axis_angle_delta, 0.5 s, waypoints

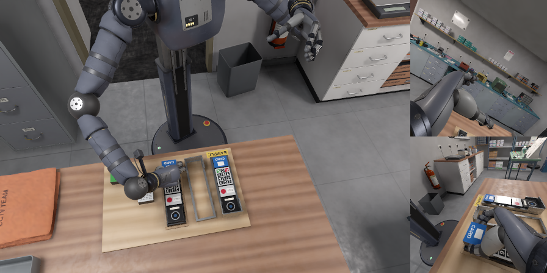R 408 -308 73, -57 24 -79, 39 92 -1, 52, tips 15 12 125, 24 79 125, 6 79 126, -10 43 56, -22 42 51. L 498 50 553, 22 -95 -23, -96 -16 -24, 96, tips 15 12 123, 21 -106 124, 4 -106 125, -13 -107 122, -28 -104 102. Camera 871 -458 1011, -45 30 -84, 54 84 1

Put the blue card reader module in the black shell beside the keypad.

right position: 0.0 0.0 -0.8; rotation: 0.56 -0.58 -0.60 0.1; gripper: 3.6; thumb: 0.0 2.0 -0.3; index: -0.1 -0.9 -0.1; middle: 0.0 -1.0 -0.2; ring: 0.0 0.0 0.0; little: 0.1 -0.1 0.0
left position: 0.0 0.0 0.0
